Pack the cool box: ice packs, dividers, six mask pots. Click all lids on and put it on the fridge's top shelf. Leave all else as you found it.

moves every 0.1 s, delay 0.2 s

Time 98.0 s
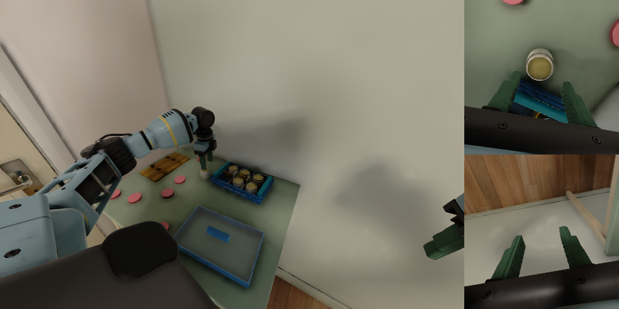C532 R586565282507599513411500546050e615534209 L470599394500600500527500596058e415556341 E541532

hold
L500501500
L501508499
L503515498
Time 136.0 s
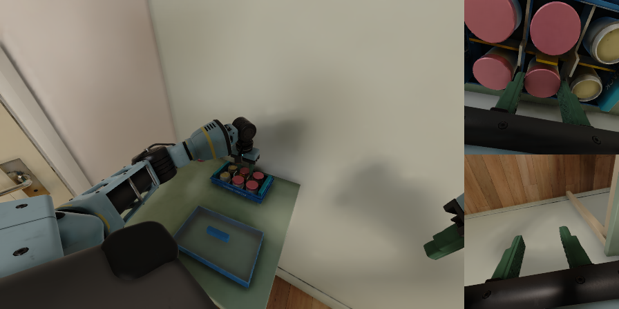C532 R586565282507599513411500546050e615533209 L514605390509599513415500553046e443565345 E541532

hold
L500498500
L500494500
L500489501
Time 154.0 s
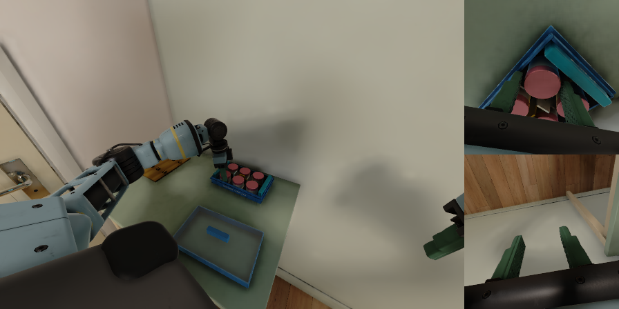C532 R586565282507599513411500546050e615534209 L493606383516599499504500600054e420563341 E541532

L500491499
L500484493500501500500
L499481484500503501500
L499487470500505502500e489492498
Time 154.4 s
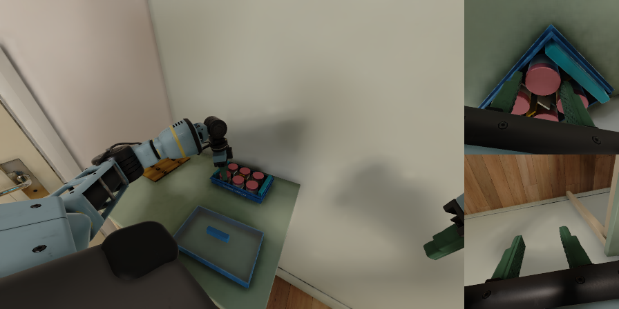C532 R586565282507599513411500546050e615534209 L493603382516599499504500600054e420563341 E541532

L498496457500508503480
L497500451500509504500
L498499450500509504500
L498499450500509503500
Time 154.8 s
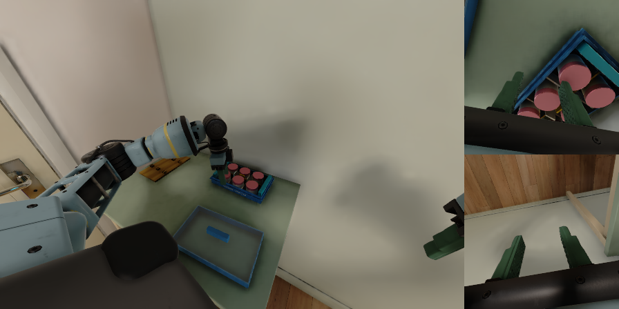C532 R586565282507599513411500546050e615534209 L492599368512599498513500599044e415560340 E541532

L498500450500509503500
L498500450500508503500
L498500450500508504500
L498499450500509504500
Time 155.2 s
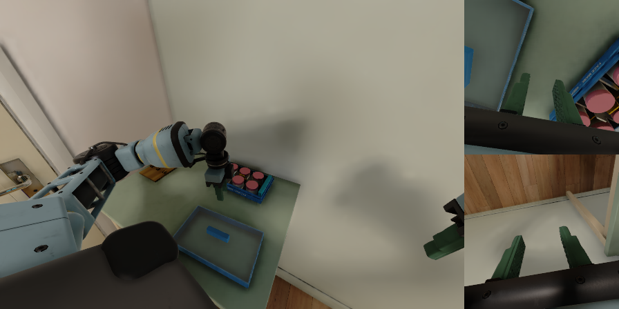C532 R586565282507599513411500546050e615533209 L491598346507600498526500596034e412560339 E541532

L498499451500509503500e509502503
L498500458500508502500e512501503
L498500467500506502500e511501504
L499500482500503502500e508502503
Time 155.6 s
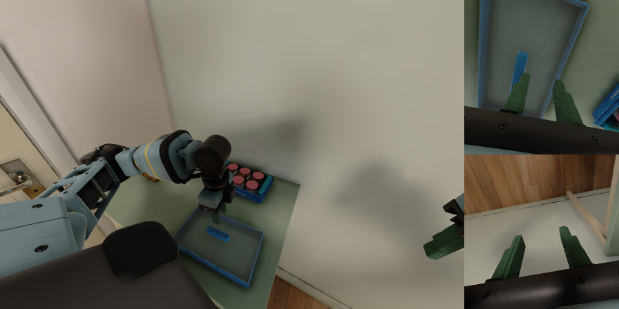C532 R586565282507599513411500546050e615534209 L490598325502600499538500592034e414561340 E541532

L500500494
hold
hold
L499511500
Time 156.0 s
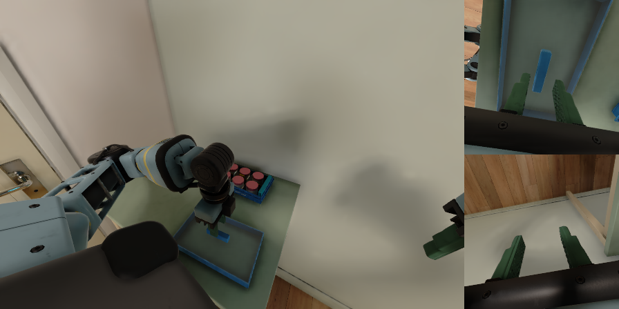C532 R586565282507599513411500546050e615534209 L490598318500600500542500591034e418562341 E541532

L499521500500501499500
L499523500
L500520500
L500512500
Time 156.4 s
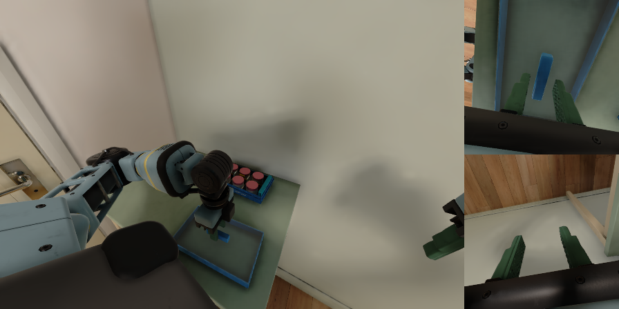C532 R586565282507599513411500546050e615534209 L489604318500600500543500590034e416563340 E541532

hold
hold
L500500500500500500467
hold
hold
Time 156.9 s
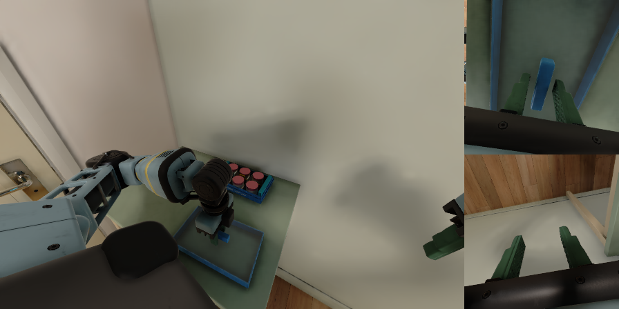C532 R586565282507599513411500546050e615534209 L489608318501600500543500590034e415565339 E541532

hold
L500498500
L500487500
L501473502
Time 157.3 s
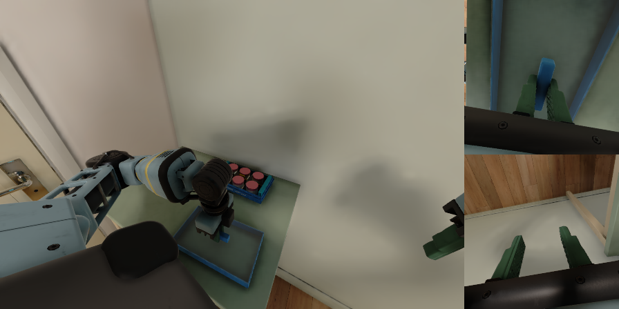C532 R586565282507599513411500546050e615534209 L489608318501600500543500590016e415565339 E541532

L503463509
L506463517
L510476531500502500500
L514492543500503500500e508495503
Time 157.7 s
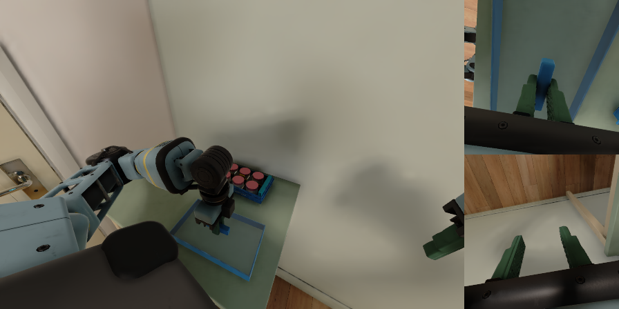C532 R586565282507599513411500546050e615534209 L490598320501600500543500590015e417562341 E541532

L516500548500502500500e508491504
L516501548501502500500e511492504
L516500548501503500500e514496504
L516501548501503500500
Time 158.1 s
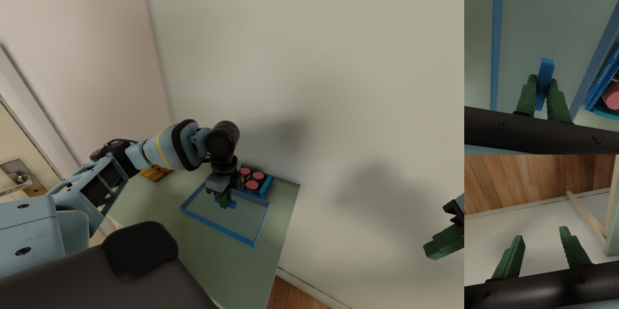C532 R586565282507599513411500546050e615534209 L495592336500600499546501589015e420558342 E541532

L516502549501502500500
L516502549501502500500
L516502549501503500500
L516502547501503500500
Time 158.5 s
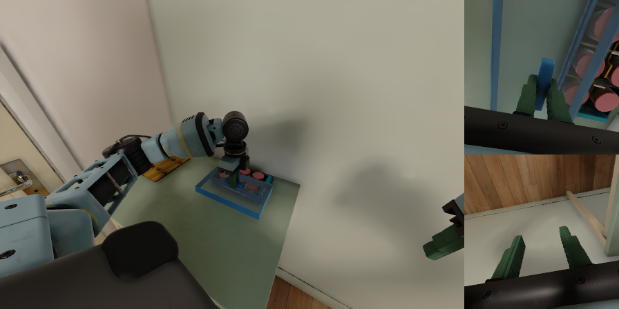C532 R586565282507599513411500546050e615534209 L502592357500600499549501587015e428557344 E541532

L514501542
L511501533501501500500
L506500519
hold
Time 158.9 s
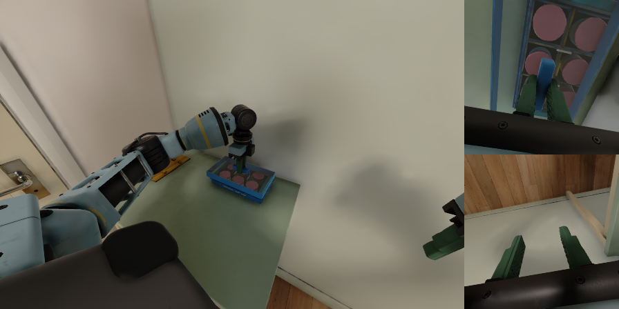C532 R586565282507599513411500546050e615534209 L509593377500600498552501585015e440557346 E541532

hold
hold
L500506500500500499500
L499512499
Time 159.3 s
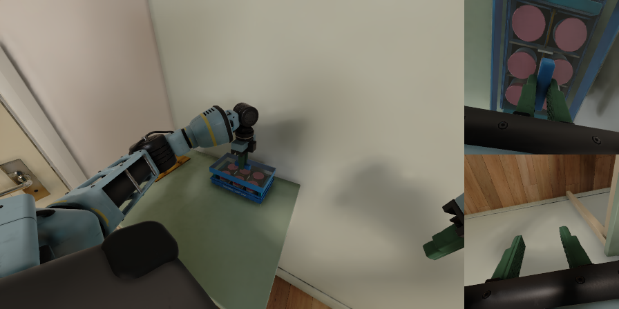C532 R586565282507599513411500546050e615534209 L510593382500600499553501585015e444556346 E541532

L499514499
L499512500
L500511500
L500510500e497501500
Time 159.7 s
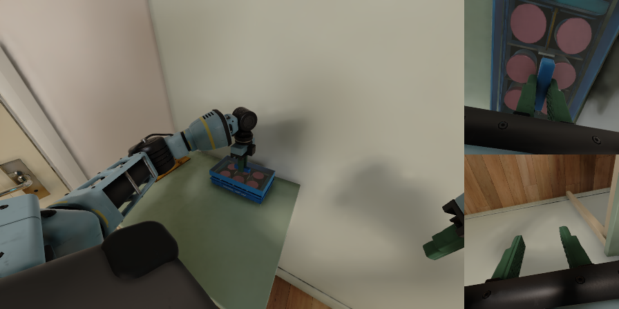C532 R586565282507599513411500546050e615534209 L510597381501600499553500585015e443558346 E541532

L500507500
hold
hold
hold
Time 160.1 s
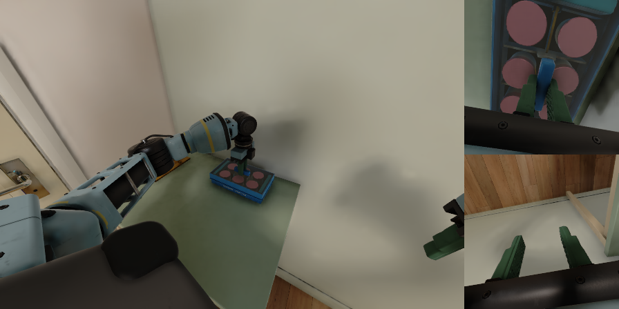C532 R586565282507599513411500546050e615534209 L510600381501600500553500585015e442558346 E541532

L500507500
L499512500
L499517500
L499521500
L499522500
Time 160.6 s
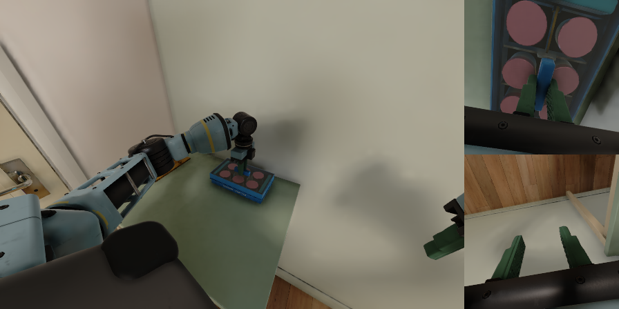C532 R586565282507599514411500546050e615534209 L510600382501600500553500585015e442558346 E541532

L499520500
L499512500499500500500
L499503500
L499496500
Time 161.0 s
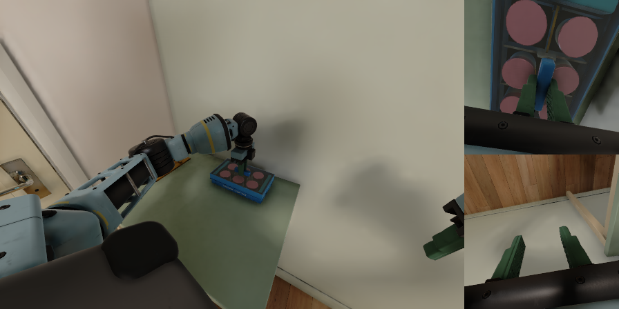C532 R586565282507599514411500546050e615534210 L510601382501600500553499585015e443559346 E541532

L499490500
L499489500
hold
hold
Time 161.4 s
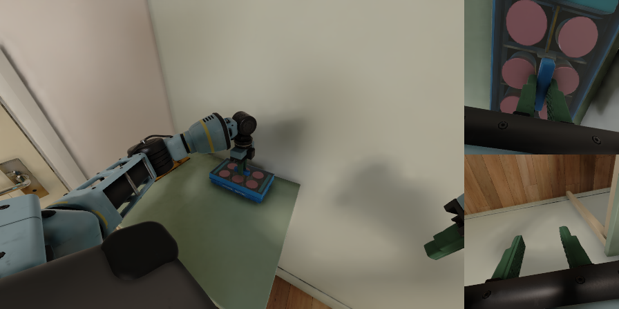C532 R586564282507599513411500546050e615533208 L510599381501600499553500585015e442558345 E541532

hold
hold
hold
L500503499
L500508499500499500500
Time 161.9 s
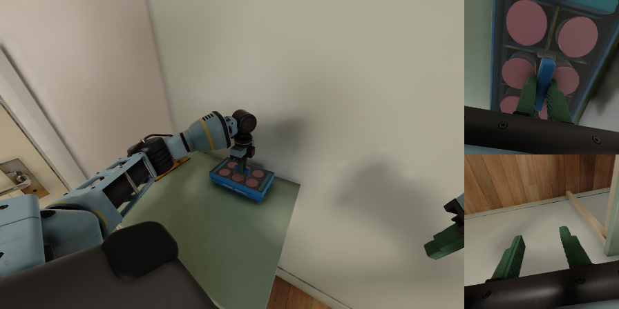C532 R586564282507599513411500546050e615533208 L510598381501600499553500585015e442558345 E541532

L500507499
L500504500500500500518
hold
L499504499
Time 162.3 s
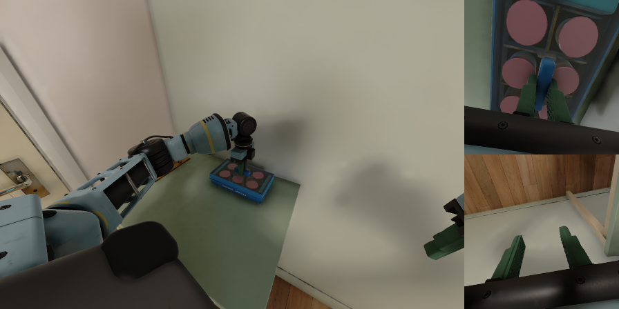C532 R586565282507599513411500546050e615533209 L510600381501600500552499585017e442559346 E541532

hold
L498503498
L498497499
L499489499
L502478498
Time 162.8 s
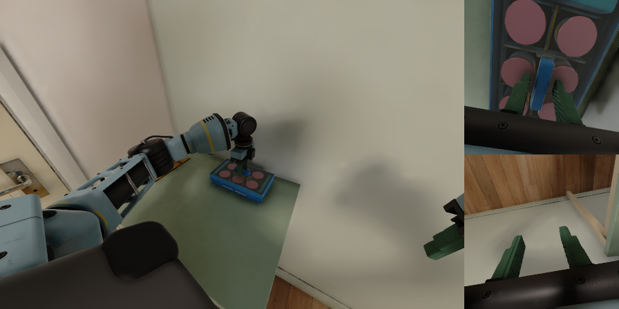C532 R586565282507599513411500546050e615533209 L510600381501600500552499585033e442559345 E541532

L507472493
L518475482e512488501
L529483471
L536491464e523493499
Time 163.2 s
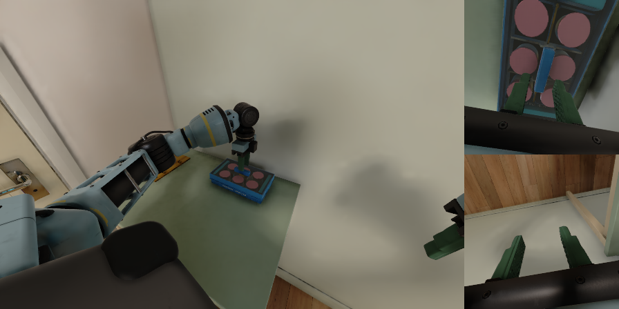C532 R586565282507599513411500546050e615533209 L512590379501600500552500585033e443556346 E541532

L538495463e524492498
L538496463e528494497
L538497462499500500500e530497495
L538496463e530490494
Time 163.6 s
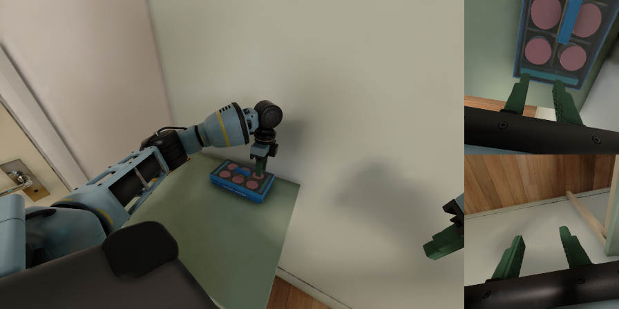C532 R586565282507599513411500546050e615534209 L528587364501600500552499585033e453552346 E541532

L538496463e531488493
L537496463
L537496464
L533495468
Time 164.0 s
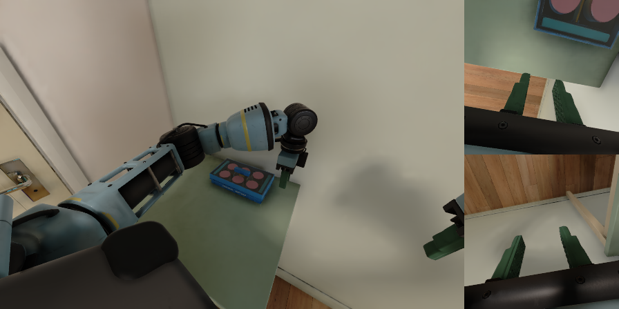C532 R586565282507599513411500546050e615533209 L544585347501600500552500585033e467548343 E541532

L526498474
L514499486
L504499496
hold
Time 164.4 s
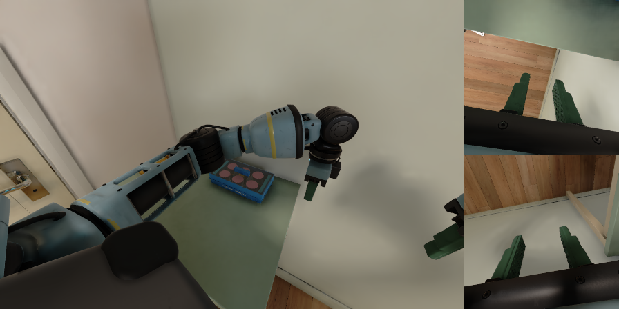C532 R586564282507599513411500546050e615533209 L557583334501600500552500585033e480547338 E541532

hold
hold
B500498498
B501495493
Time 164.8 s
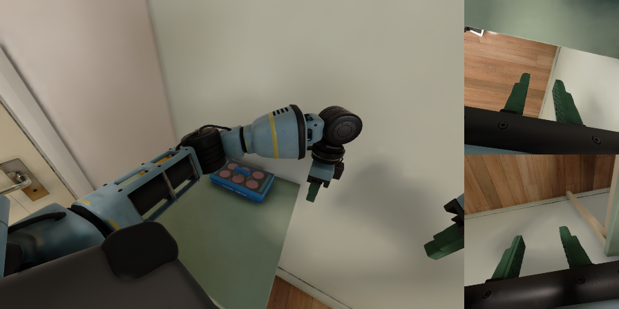C532 R586564282507599513411500546050e615533209 L557583334501600500552500585033e482547337 E541532

B502491488
B503487484
B504483479
B505480475
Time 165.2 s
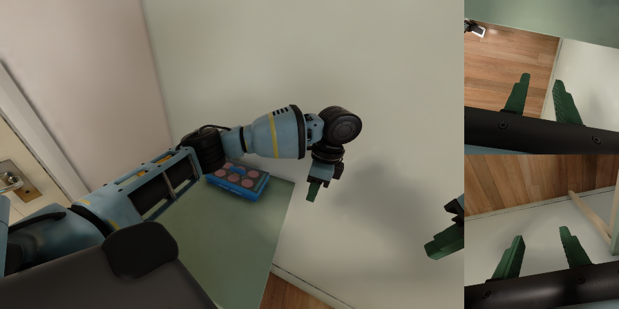C532 R586564282507599513411500546050e615533210 L558583334501600499552500585033e480547337 E541532

B505477471
B505474467
B506471463
B506469460
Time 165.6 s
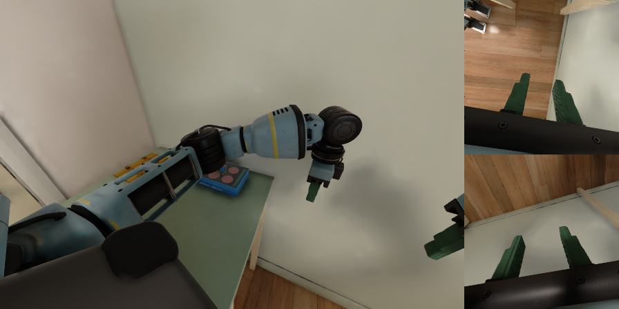C532 R586564282507599513411500546050e614533211 L557583334501600499552500585033e479547337 E541532

B506467458
B507465455
B508464453
B507463452
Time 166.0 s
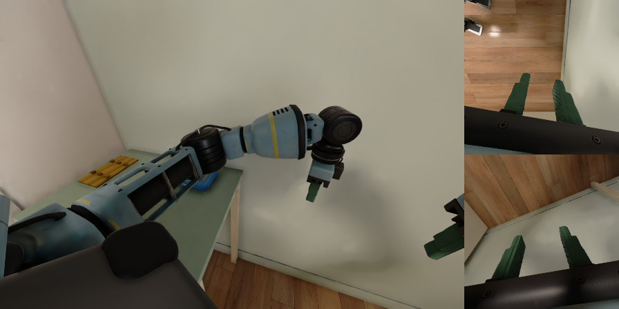C532 R586564282507599513411500546050e613533212 L557583334501600499552500585033e478547338 E541532

B507462452
B507461451
B508461451
B508462452
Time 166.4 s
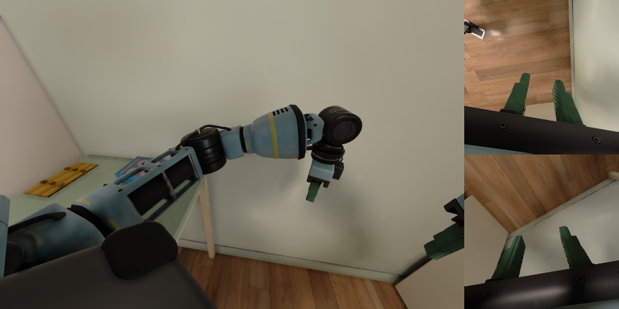C532 R586564282507599513411500546050e613533212 L557583334501600499552500585033e477547338 E541532

B507463453
B507464454
B507466456
L500500500 B506468458
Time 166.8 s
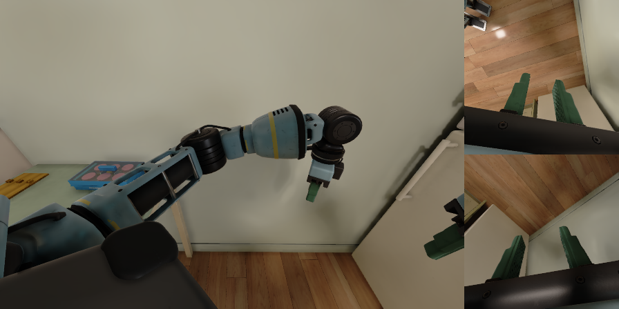C532 R586564282507599513411500546050e613533212 L557583334501600499552500585033e477547338 E541532

B506470461
B506472465
B505475469
B504478472
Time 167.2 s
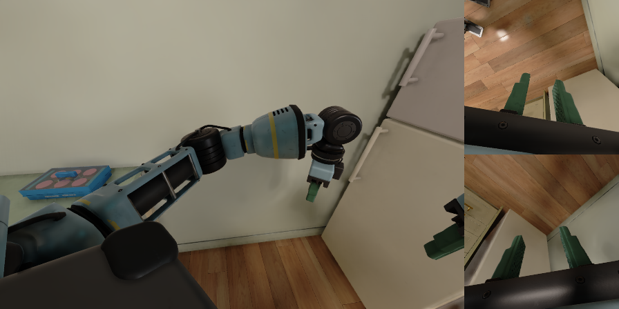C532 R586564282507599513411500546050e614533211 L557583334501600500552500585033e478547338 E541532

B504481476
B504485480
B503489485
B502492490
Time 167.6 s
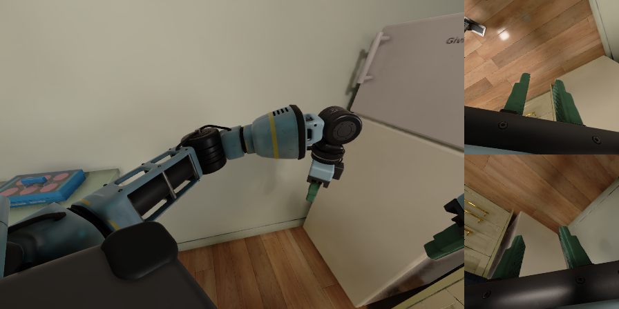C532 R586564282507599514411500546050e614533210 L557583334501600500552500585033e480547338 E541532

B501496495
B500500497
B500504492
B502508484
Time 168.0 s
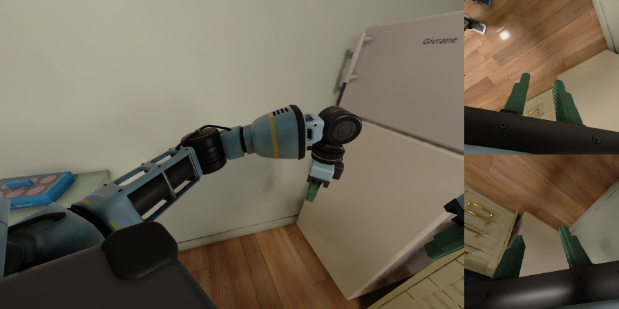C532 R586564282507599514411500546050e615533209 L557583334501600500552500585033e481547337 E541532

B503512474
B503516466
B504520458
B505524451
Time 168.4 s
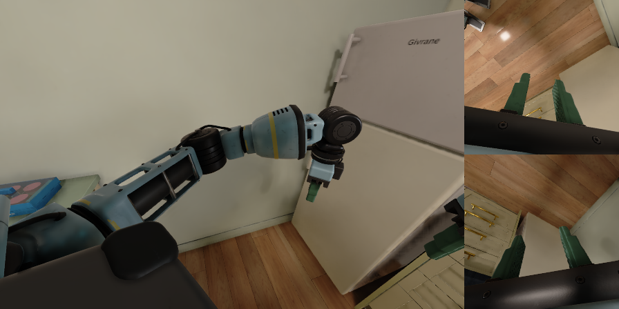C532 R586564282507599513411500546050e615533210 L557583334501600500552500585033e480547336 E541532

B506527444
B507529438
B508531433
B509533429
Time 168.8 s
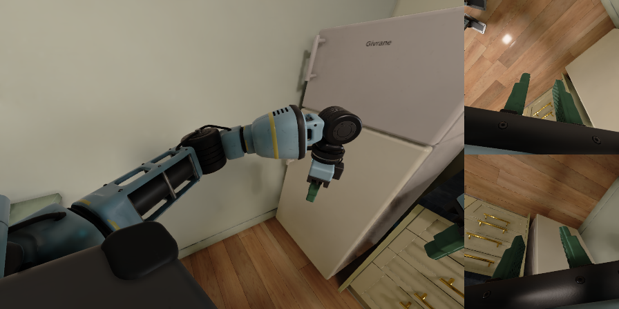C532 R586564282507599513411500546050e616533211 L557583334501600500552500585033e480547336 E541532

B509535426
B509536424
B509537422
B509537421
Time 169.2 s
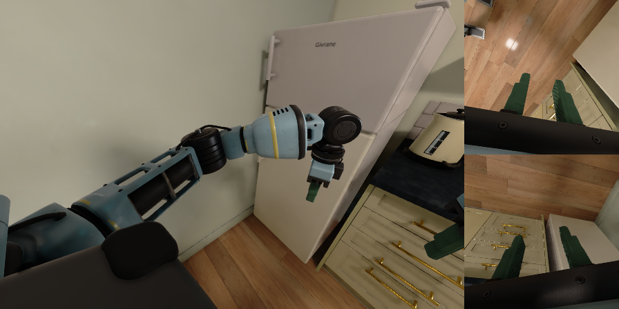C532 R586564282507599514411500546050e616533211 L557583334501600500552500585033e479547335 E541532

B509537422
B509536424
B509534426
B509533430
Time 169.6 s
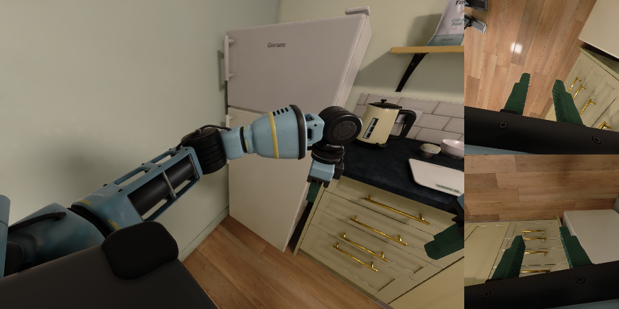C532 R586564282507599514411500546050e617533211 L557583334501600500552500585033e479547335 E541532

B508531435
B506528440
B505525445
B505522452
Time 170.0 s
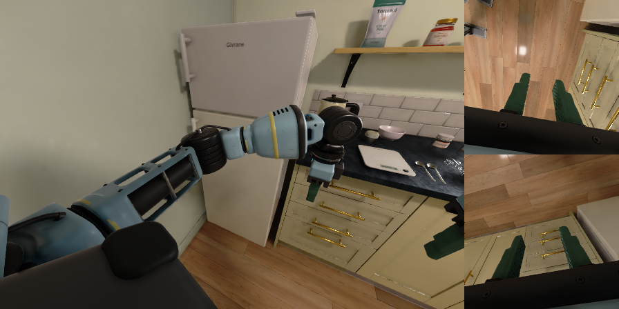C532 R586564282507599513411500546050e616533210 L557583334501600499552500585033e480547336 E541532

B504519460
B503516469
B502512477
B502507485
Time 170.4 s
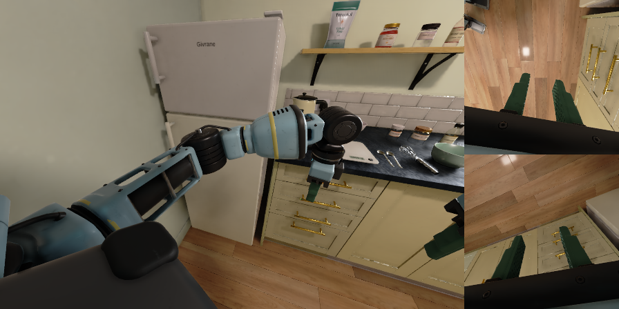C532 R586564282507599513411500546050e616533209 L557583334501600500552500585033e481547336 E541532

hold
hold
hold
hold
